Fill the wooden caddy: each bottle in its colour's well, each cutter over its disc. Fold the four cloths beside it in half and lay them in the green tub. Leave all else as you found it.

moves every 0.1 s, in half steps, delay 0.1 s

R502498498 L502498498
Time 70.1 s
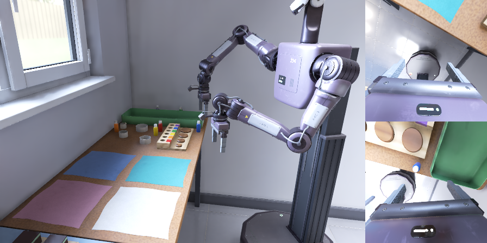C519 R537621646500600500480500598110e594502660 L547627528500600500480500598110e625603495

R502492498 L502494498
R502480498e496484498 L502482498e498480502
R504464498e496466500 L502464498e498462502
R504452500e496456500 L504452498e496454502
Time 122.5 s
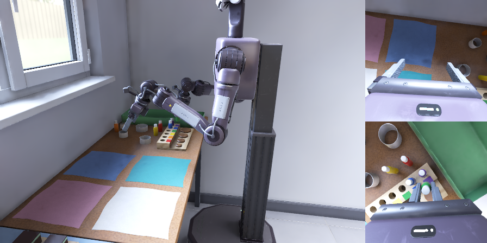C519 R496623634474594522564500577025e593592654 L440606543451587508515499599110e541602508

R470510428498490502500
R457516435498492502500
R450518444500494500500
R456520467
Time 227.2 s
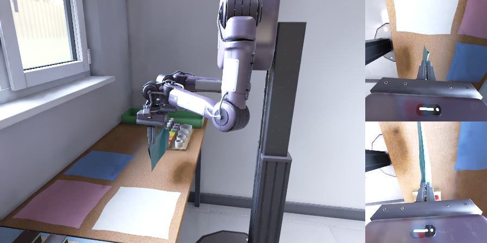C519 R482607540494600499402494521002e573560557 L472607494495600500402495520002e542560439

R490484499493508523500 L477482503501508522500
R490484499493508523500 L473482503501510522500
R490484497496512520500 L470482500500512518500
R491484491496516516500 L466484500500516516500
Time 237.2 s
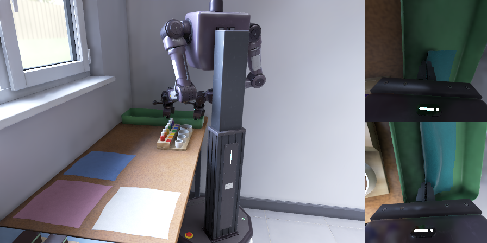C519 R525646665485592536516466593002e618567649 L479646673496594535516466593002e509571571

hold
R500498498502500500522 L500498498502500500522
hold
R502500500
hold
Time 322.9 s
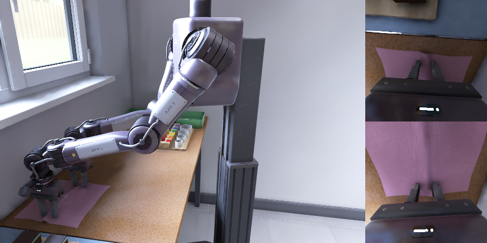C519 R400650480500600500402500519034e480581520 L390650434500600500402500519030e478571428

hold
R504506500500500500494 L504508500502500500494
hold
R504508502500500500494 L504506500500500500494
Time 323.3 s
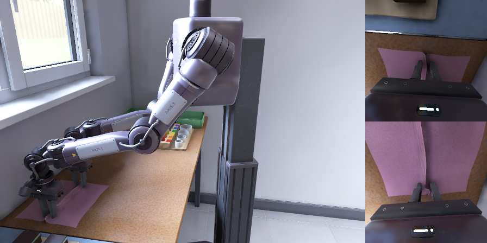C519 R400650480500600500402500519023e480581520 L391650434500600500402500519020e478571428

hold
R502508502500500500494 L502506500500500500495
L502508500
R502508502500500500496 L502508500500500500497
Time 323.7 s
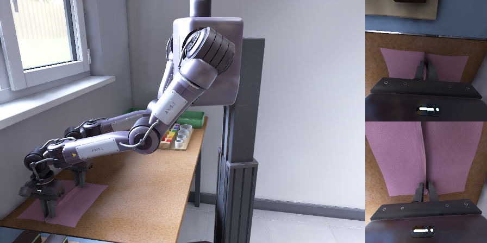C519 R400650480500600500402500519012e480581520 L391650434500600500402500519010e478571428

L502506500
R502508502500500500497 L502506500500500500497
hold
R504508502500500500497
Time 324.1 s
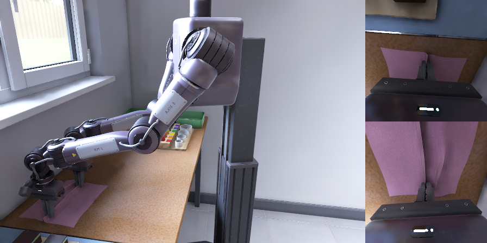C519 R400650480500600500402500519002e480581520 L390650434500600500402500519002e478571428

hold
L504508500
R504508502500500500504 L504508500502500500504
L504506500
hold
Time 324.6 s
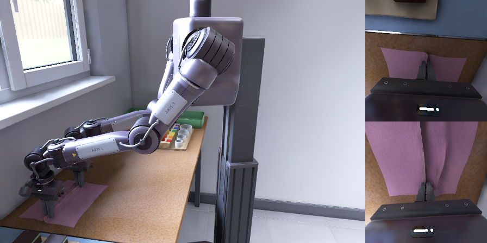C519 R400650480500600500402500519002e480581520 L391650434500600500402500519002e478571428

hold
hold
L504508500
hold
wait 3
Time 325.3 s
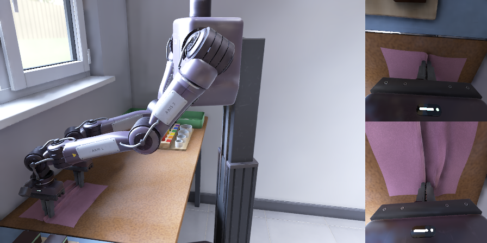C519 R400650480499600500402499519002e480581520 L391650434499600500402499519002e478571428

R504496502500500498500 L504496500500502498500
R504484502 L504484500
R502472500500502504500 L502472498500500504500
R504466500501502510500 L504466498501500510500
R506470503500500516500 L504468498500500516500
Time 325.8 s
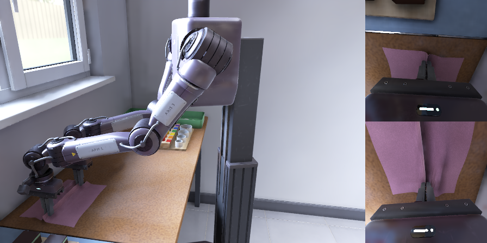C519 R399647480499600500402499519002e481581521 L390647434499600500402499519002e480573428

R502476502500500518500 L502474498500500520500
R500478500500500520500 L502478498500500520500
R500478500500498520500 L500478500500500518500
R502484502500498514500 L500482500500500514500
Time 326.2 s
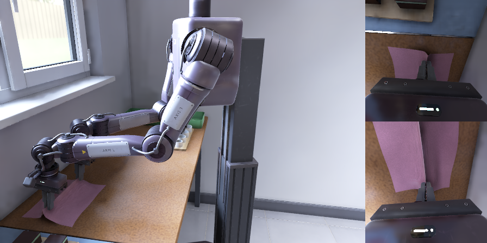C519 R400641480486599500403486520002e486583526 L391641434486599501403486520002e489578427

R502488502501500510500 L502488498501500510500
R502494500 L502494498
hold
hold
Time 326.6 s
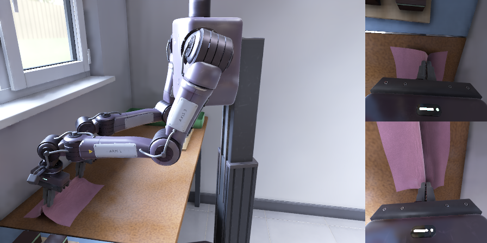C519 R400638480478597499404478519002e488584531 L391638434478598501404479520002e493580427

hold
hold
R504490500e498492498 L502490500500500502500e498492500
R504476500e498478498 L502476500e498476500
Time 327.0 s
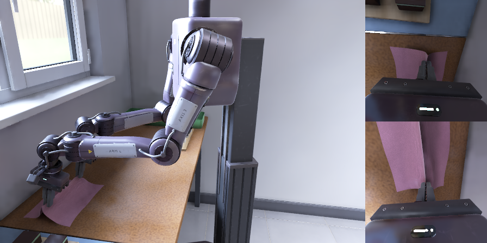C519 R400638480478598499404478519002e488584531 L391638434478598501404479520002e493580427

R502462500e496464498 L502462498e496462500
R502450502e496458498 L504452498e494458499
R502448502e496458498 L502448500e494456499
R502454500e496458498 L502452500e494456499
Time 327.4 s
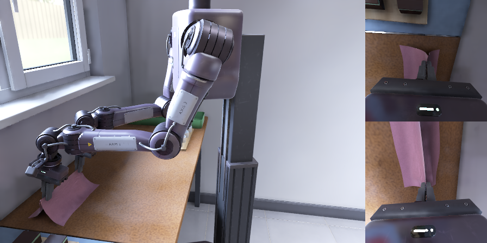C519 R400631480478598499404478519002e488578531 L391631434478597501404478520002e494574427

R502460500e496458498 L502458498e494458499
R502460500e496458498 L502460498e494458499
R502460500e496458498 L502460500e494458501
R502458500e496458498 L502460500e494458501
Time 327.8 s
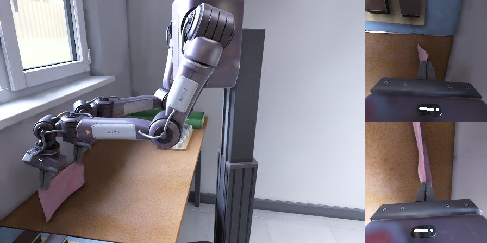C519 R400621480478598499404478519002e488569531 L391621434478597501404478520002e494565427

R502460502e496458498 L502462500e494458501
R502470502e498460496 L502470498e494458501
R502486500e498474496 L502484498e494472501
hold
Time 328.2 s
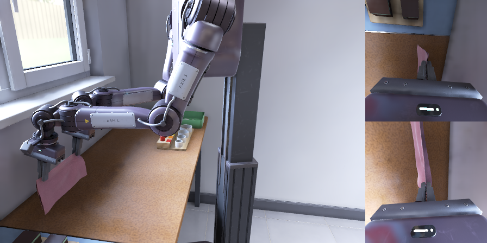C519 R400613480478598499404478519002e488560531 L391613434478598501404478520002e493556427

hold
R502498502
hold
hold
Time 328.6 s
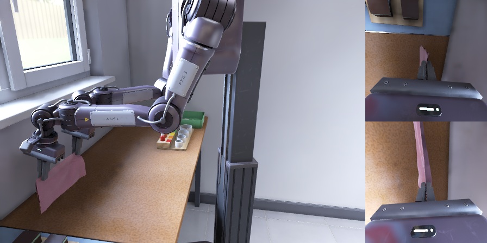C519 R400613480478598499404478519002e488559530 L391613434478597501404478520002e493555427

hold
hold
R512490499498500504500 L508490499500498504500
R522482499497502510500 L516482500499500508500
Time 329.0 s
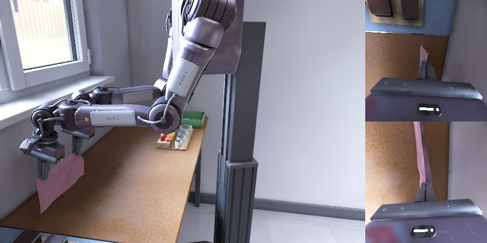C519 R400613480478598499404478519002e488559531 L391613434478597501404478520002e494555427

R532474500497502512500 L526474499497502510500
R538468501494502513500 L534468500497504510500
R542470499495504511500 L534468500499504510500
R545474497495506507500 L534472500499506508500
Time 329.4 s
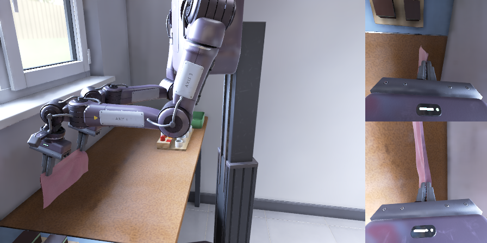C519 R406608480470595496407471521002e494560537 L396608434471596500406472521002e502558425

R547476497495506505500 L534478500497508506500
R549478498496506504500 L534480500498508504500
R551480496496506504500 L534480500500506502500
R549480496498506504500 L536480500500506502500
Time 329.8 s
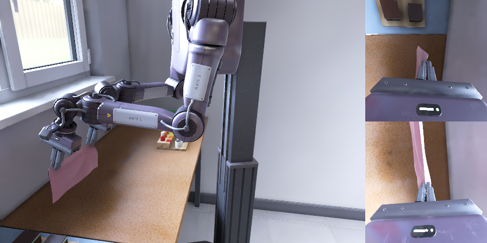C519 R415603479465594494409468526002e499559546 L402603434467594501409468526002e511560423

R549480498498506504500 L538480501498508504500
R549480498496508504500 L534480500498508504500
R541484497496506504500 L528484499498506502500
R527490497 L518490498500504502500
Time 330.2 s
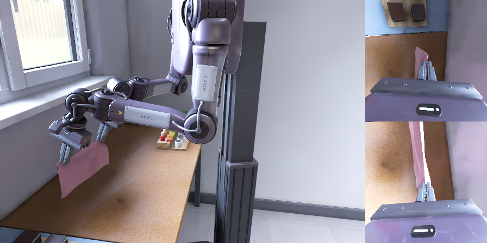C519 R427598479462592493412466532002e497557556 L411598434465594502411466532002e519561422

R512494499500502500500 L510496499
R506498501 L502498500500500500500
hold
hold
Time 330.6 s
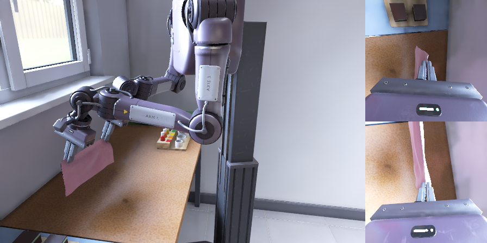C519 R430597478461592493412465534002e495555559 L413597434464593503412465533002e521561422

R502498500
hold
hold
L502498498
